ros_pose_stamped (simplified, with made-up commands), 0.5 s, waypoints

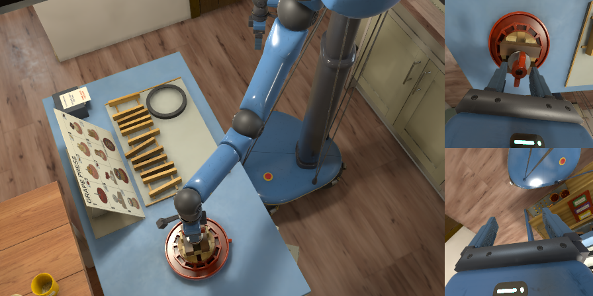R 176 -215 889, 0 0 -100, 0 100 0, 94. L 358 713 976, 0 0 -100, 20 -98 0, 48. Base. Camera 206 1213 2355, 5 -51 -86, -100 -7 -2
right_pose: {position: {x: 0.1760, y: -0.2147, z: 0.8891}, orientation: {x: 0.000, y: -1.000, z: 0.000, w: 0.000}}
right_gripper: {position: 0.0940}
left_pose: {position: {x: 0.3580, y: 0.7133, z: 0.9761}, orientation: {x: -0.995, y: -0.099, z: 0.001, w: 0.001}}
left_gripper: {position: 0.0478}
base: {forward: 0.0000, left: 0.0000, turn_left: 0.000}

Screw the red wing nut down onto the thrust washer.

right_pose: {position: {x: 0.1761, y: -0.2150, z: 0.8890}, orientation: {x: 0.000, y: -1.000, z: 0.000, w: 0.000}}
left_pose: {position: {x: 0.3577, y: 0.7126, z: 0.9693}, orientation: {x: -0.995, y: -0.098, z: 0.002, w: -0.002}}
base: {forward: -0.0001, left: 0.0000, turn_left: 0.000}
